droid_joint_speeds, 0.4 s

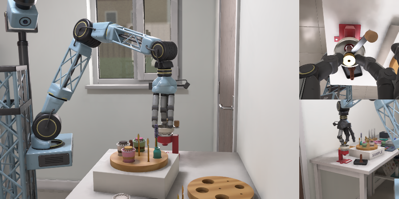R joints -3 23 -53 93 19 73 58, 564 -378 169, 1 1 -100, -37 -93 -1, 19, tips 0 -22 175, 30 95 176, 0 20 177, -30 96 176. Torso joints 302. Camera 222 -1555 417, 23 96 -14, 97 -23 -1

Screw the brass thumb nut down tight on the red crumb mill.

[-0.03, 0.01, -0.04, 0.01, 0.02, 0.00, 0.18, 0.98, 0.000, 0.000, 0.000, 0.000, 0.000, 0.000, 0.000, 0.000, 0.000, 0.000, -0.003, 0.000, 0.000]
